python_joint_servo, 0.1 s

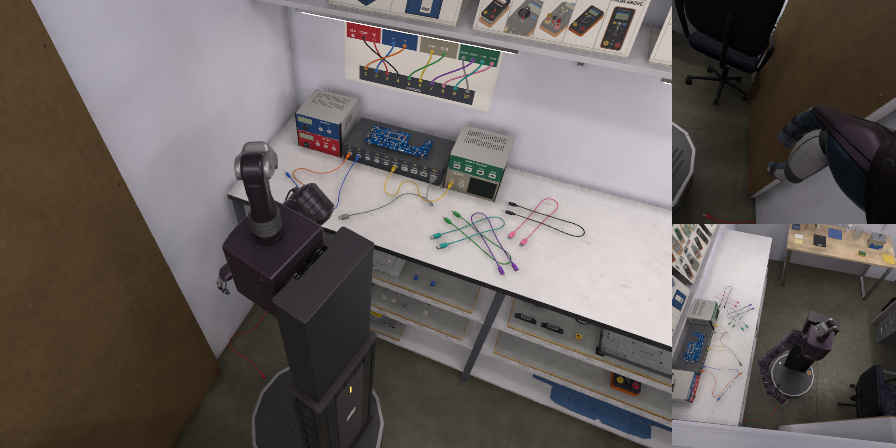R joints 37 35 -83 70 113 -30 -71, 391 -67 743, -13 17 -98, 32 94 12, 30, tips 12 18 104, 17 61 105, 3 61 105, -11 61 102, -23 63 92. Torso joints 774. Base. Camera -470 409 2125, 41 -51 -76, -80 -60 -3
arm.servo_j([0.639, 0.610, -1.450, 1.221, 1.978, -0.520, -1.244])
arm.gripper.move(0.030)
arm.move_thumb(0.012, 0.018, 0.104)
arm.move_index(0.017, 0.061, 0.105)
arm.move_middle(0.003, 0.061, 0.105)
arm.move_ring(-0.011, 0.061, 0.102)
arm.move_little(-0.023, 0.063, 0.092)
torso.move(0.774)
base.move(0.000, 0.000, 0.000)

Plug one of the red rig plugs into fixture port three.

arm.servo_j([0.645, 0.618, -1.455, 1.235, 1.973, -0.517, -1.230])
arm.move_thumb(0.013, 0.018, 0.104)
arm.move_middle(0.003, 0.060, 0.105)
arm.move_little(-0.023, 0.064, 0.092)
torso.move(0.756)
